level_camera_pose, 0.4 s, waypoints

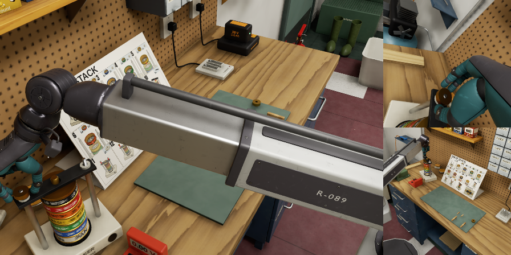R -331 555 473, 2 100 1, -95 2 -31, 32, tips 15 24 122, 24 70 123, 6 71 123, -9 31 76, -17 31 66. Base. Camera 794, 0 64 77, 100 0 0
R417639368502600501405502469032t500500500i500500500m500500500r500500500l500500500 B500500500

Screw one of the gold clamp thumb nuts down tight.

R417639368500600500433500426024t500504500i500496500m500496500r500500502l499502505
